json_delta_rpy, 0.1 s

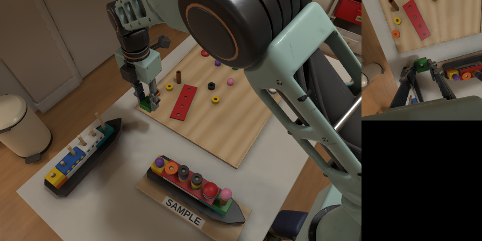R 593 -75 167, -1 -1 -100, -100 -6 1, 37. Base. Camera 218 230 767, 35 -42 -83, -79 -61 -2

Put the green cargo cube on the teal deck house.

{"arm": {"position": {"x": 15.8, "y": 17.1, "z": 5.8}, "grip": 0.17}}
